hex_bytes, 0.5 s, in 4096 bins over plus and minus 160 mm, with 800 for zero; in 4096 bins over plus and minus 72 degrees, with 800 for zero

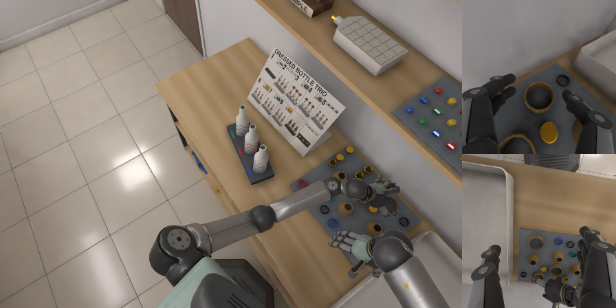R 366 917 82, 0 100 0, -71 0 70, 126, tips 0 -75 145, 23 74 147, 0 74 147, -23 74 147. L 608 1073 301, 82 57 -2, -6 6 -100, 78, tips 0 49 145, 23 -46 146, 0 -47 146, -23 -103 129. Base. Camera 1155, -2 90 43, 100 3 0

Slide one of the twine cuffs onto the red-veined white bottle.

80080080080080080000080080080080080080080080080080080080069482F9AA8008008007848007B080380084D801800845800800800800800800800
